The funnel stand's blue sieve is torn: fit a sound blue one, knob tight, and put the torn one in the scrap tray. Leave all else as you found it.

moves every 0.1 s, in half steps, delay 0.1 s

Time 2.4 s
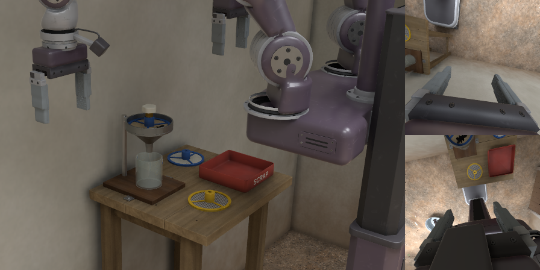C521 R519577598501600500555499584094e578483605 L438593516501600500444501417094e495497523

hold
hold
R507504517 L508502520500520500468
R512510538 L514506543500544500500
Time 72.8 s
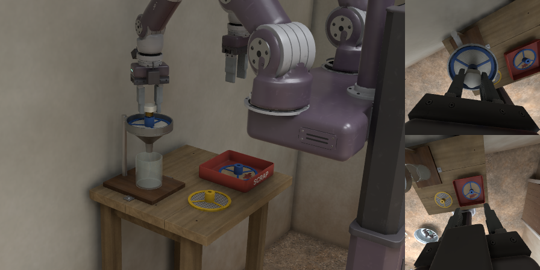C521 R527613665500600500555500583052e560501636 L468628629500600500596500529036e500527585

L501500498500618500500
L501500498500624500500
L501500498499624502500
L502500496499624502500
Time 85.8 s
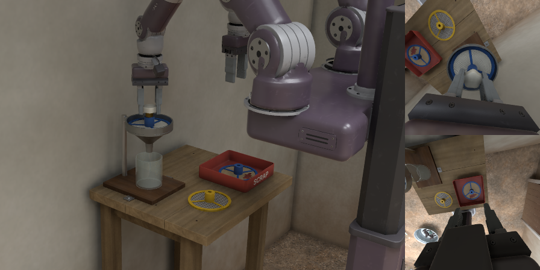C521 R527613665500600500555500583052e560501636 L468629629500600501400500491036e500528584

L504498497499602502500
L504498497499598502500
L504498497499592502500
L504498497499584502500
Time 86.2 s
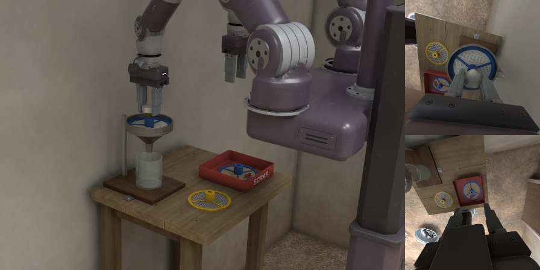C521 R527613665500600500555500583052e560501635 L468629629501600500420500559036e500528584

L504498497500574500500
L504498497500562500500
L502500496500550500500
L502500496500532500500
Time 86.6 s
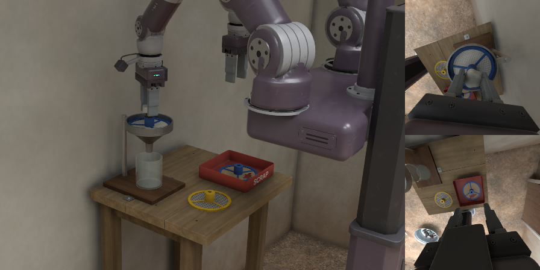C521 R527613665500600500555500583052e560501635 L468629629500600500458500591037e500528585

hold
hold
hold
L502500496500504500539
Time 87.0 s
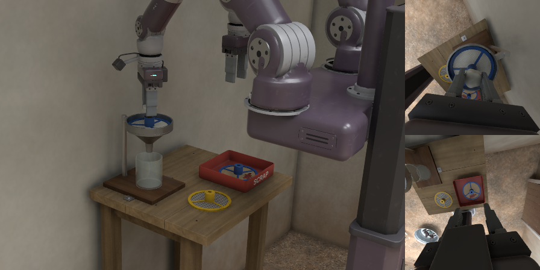C521 R527613665500600500555500583052e560501636 L468629629500600500470500595036e500528585

hold
hold
hold
L501486498
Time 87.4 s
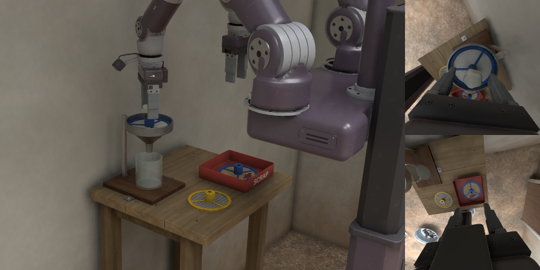C521 R527613665500600500555500583052e560501636 L468629629500600500471500596075e500528585

L501468498
L502444492
L505426482
L509420462
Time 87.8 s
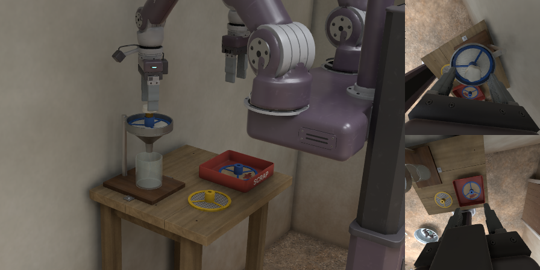C521 R527613665500600500555500583052e560501636 L468621628500600501472499596075e501524583

L516430434
L522448410
L526464394
L525474391
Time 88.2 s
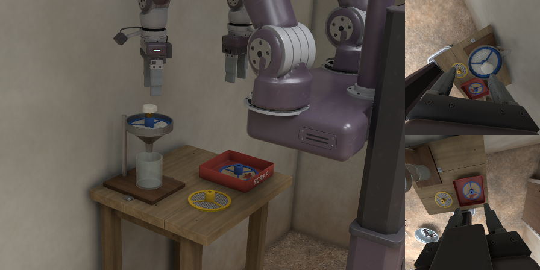C521 R527613665500600500555500583052e560501636 L471609614500600501472499596075e505509573

L525478391
R501498498 L524480402
L521482416
L516488434
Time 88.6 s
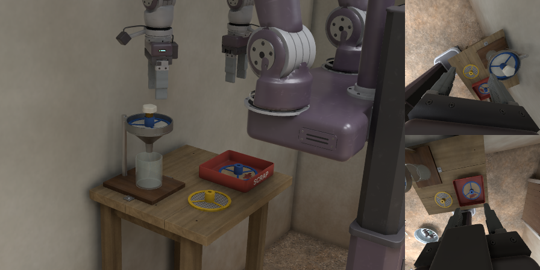C521 R527613665500600500555500583052e560501636 L476604594500600501472499596075e511498559

L511492454
L507496474
L504498488
hold
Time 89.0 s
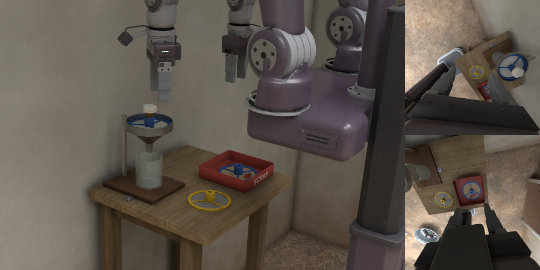C521 R527613665500600500555500583052e560501636 L478603586500600501472499596075e514495553

hold
hold
hold
hold
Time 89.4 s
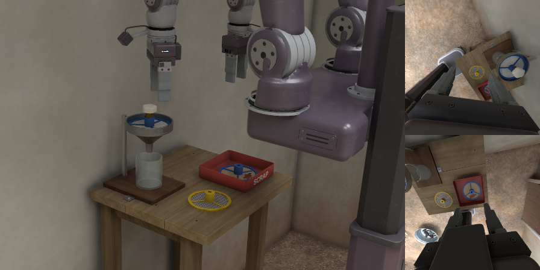C521 R527613665500600500555500583052e560501636 L478603586500600500472500596075e514495553

hold
hold
hold
hold
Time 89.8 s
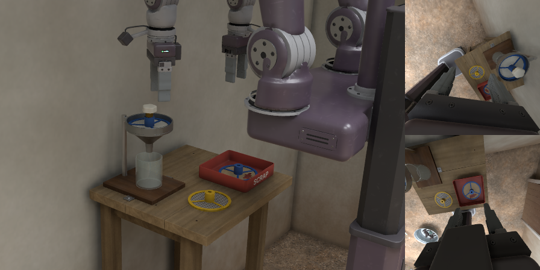C521 R527613665500600500555500583052e560501636 L478603586500600500472500596075e514495553

done
